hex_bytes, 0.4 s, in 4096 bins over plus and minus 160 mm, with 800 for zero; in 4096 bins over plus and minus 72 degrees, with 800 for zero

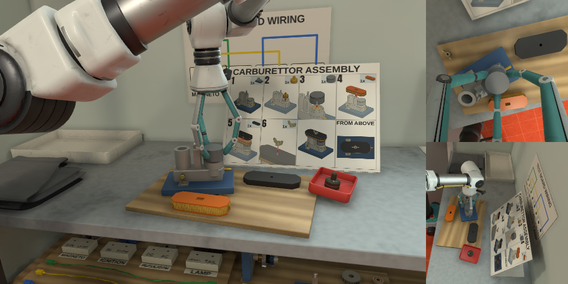R -16 268 769, 0 100 0, 46 0 -89, 43, tips 0 -27 199, 24 14 199, -24 14 199. Base. Camera 370, -2 31 95, 100 6 0

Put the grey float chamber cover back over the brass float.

8077FB856800800800D78800800800800800800800800800800800800
